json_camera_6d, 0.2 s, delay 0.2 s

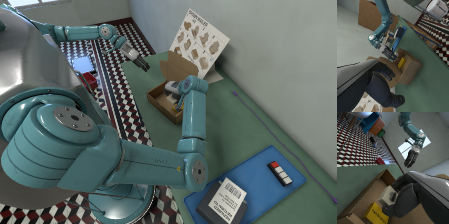R 24 -66 760, 6 41 91, -67 -66 35, 44, tips 15 17 124, 22 76 125, 4 76 125. L -138 -237 839, 44 43 79, -66 -44 61, 55, tips 15 -12 124, 21 -82 125, 4 -82 125. Base. Camera 1467, -2 -61 -79
{"right": {"position": [0.024, -0.066, 0.760], "rotation": [-0.741, 0.629, -0.236, -0.669, -0.658, 0.345], "gripper": 0.044, "thumb": [0.015, 0.017, 0.124], "index": [0.022, 0.076, 0.125], "middle": [0.004, 0.076, 0.125]}, "left": {"position": [-0.138, -0.237, 0.839], "rotation": [-0.606, 0.791, -0.089, -0.661, -0.439, 0.608], "gripper": 0.055, "thumb": [0.015, -0.012, 0.124], "index": [0.021, -0.082, 0.125], "middle": [0.004, -0.082, 0.125]}, "base": [0.000, 0.000, 0.000]}

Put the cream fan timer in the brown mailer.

{"right": {"position": [-0.011, -0.055, 0.818], "rotation": [-0.729, 0.609, -0.311, -0.678, -0.579, 0.453], "gripper": 0.029, "thumb": [0.016, 0.027, 0.123], "index": [0.021, 0.070, 0.124], "middle": [0.004, 0.073, 0.124]}, "left": {"position": [-0.138, -0.237, 0.839], "rotation": [-0.606, 0.791, -0.089, -0.661, -0.438, 0.609], "gripper": 0.055, "thumb": [0.015, -0.012, 0.124], "index": [0.021, -0.082, 0.125], "middle": [0.004, -0.082, 0.125]}, "base": [0.000, 0.000, 0.000]}
